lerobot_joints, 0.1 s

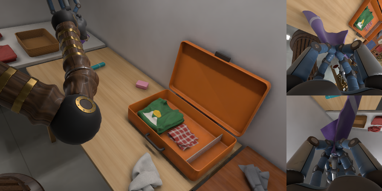R joints 51 62 -96 126 44 -42 -38, 635 82 431, 44 76 -47, -62 64 45, 6, tips 0 -13 175, 11 2 174, 2 12 175, -11 -4 173. L joints 57 88 -87 115 95 -72 -133, 648 169 458, 10 -36 -93, 98 -14 16, 10, tips 0 15 174, 8 3 171, -3 -15 174, -15 3 175. Torso joints 500. Base. Camera 241 -866 850, 53 59 -61, 78 -62 8
{"right_j1.pos": 50.6, "right_j2.pos": 62.0, "right_j3.pos": -96.4, "right_j4.pos": 126.3, "right_j5.pos": 44.1, "right_j6.pos": -42.0, "right_j7.pos": -37.8, "right_grip.pos": 3, "right_thumb_x.pos": 0.0, "right_thumb_y.pos": -13.5, "right_thumb_z.pos": 174.9, "right_index_x.pos": 11.0, "right_index_y.pos": 2.0, "right_index_z.pos": 173.9, "right_middle_x.pos": 1.5, "right_middle_y.pos": 12.2, "right_middle_z.pos": 174.6, "right_ring_x.pos": -10.6, "right_ring_y.pos": -3.7, "right_ring_z.pos": 173.3, "left_j1.pos": 57.3, "left_j2.pos": 87.6, "left_j3.pos": -87.5, "left_j4.pos": 114.9, "left_j5.pos": 95.2, "left_j6.pos": -72.2, "left_j7.pos": -133.1, "left_grip.pos": 5, "left_thumb_x.pos": 0.0, "left_thumb_y.pos": 14.9, "left_thumb_z.pos": 173.8, "left_index_x.pos": 7.6, "left_index_y.pos": 2.6, "left_index_z.pos": 171.0, "left_middle_x.pos": -3.0, "left_middle_y.pos": -14.6, "left_middle_z.pos": 174.4, "left_ring_x.pos": -15.1, "left_ring_y.pos": 2.7, "left_ring_z.pos": 174.6, "t1.pos": 499.7, "forward.pos": 0.0, "left.pos": 0.0, "turn_left.pos": 0.0}

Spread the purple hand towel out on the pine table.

{"right_j1.pos": 50.8, "right_j2.pos": 71.8, "right_j3.pos": -95.6, "right_j4.pos": 124.1, "right_j5.pos": 60.2, "right_j6.pos": -39.0, "right_j7.pos": -43.4, "right_grip.pos": 0, "right_thumb_x.pos": 0.0, "right_thumb_y.pos": 0.8, "right_thumb_z.pos": 165.7, "right_index_x.pos": -10.9, "right_index_y.pos": 0.0, "right_index_z.pos": 158.6, "right_middle_x.pos": 0.2, "right_middle_y.pos": -11.5, "right_middle_z.pos": 158.4, "right_ring_x.pos": 10.4, "right_ring_y.pos": 0.0, "right_ring_z.pos": 158.2, "left_j1.pos": 55.5, "left_j2.pos": 87.4, "left_j3.pos": -86.8, "left_j4.pos": 114.7, "left_j5.pos": 94.6, "left_j6.pos": -71.7, "left_j7.pos": -129.9, "left_grip.pos": 0, "left_thumb_x.pos": 0.0, "left_thumb_y.pos": 2.7, "left_thumb_z.pos": 166.0, "left_index_x.pos": -7.2, "left_index_y.pos": -0.2, "left_index_z.pos": 159.7, "left_middle_x.pos": 0.2, "left_middle_y.pos": 8.6, "left_middle_z.pos": 159.0, "left_ring_x.pos": 8.6, "left_ring_y.pos": -0.2, "left_ring_z.pos": 158.9, "t1.pos": 499.7, "forward.pos": 0.1, "left.pos": -0.2, "turn_left.pos": 0.0}
